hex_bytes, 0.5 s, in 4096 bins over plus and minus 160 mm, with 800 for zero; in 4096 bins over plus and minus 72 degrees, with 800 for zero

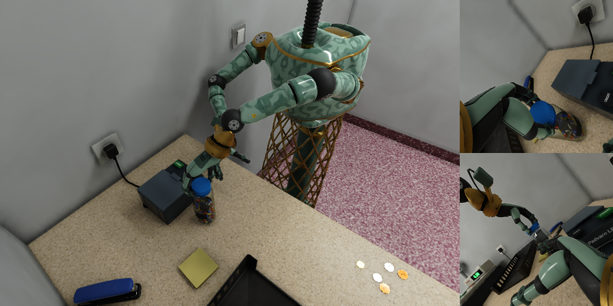R -1 590 522, 57 0 -82, -82 0 -57, 81, tips 13 -10 103, 18 89 104, 4 90 105. L -90 540 421, 0 100 0, 83 0 55, 44, tips 15 -10 105, 20 -67 105, 4 -68 105. Camera 1615, -2 71 71, 100 2 0

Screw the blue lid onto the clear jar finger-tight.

7FE8058038008008000008008008008008008008008008007FD7FB80480080080010D7F58C27F27EB7278007FB720800
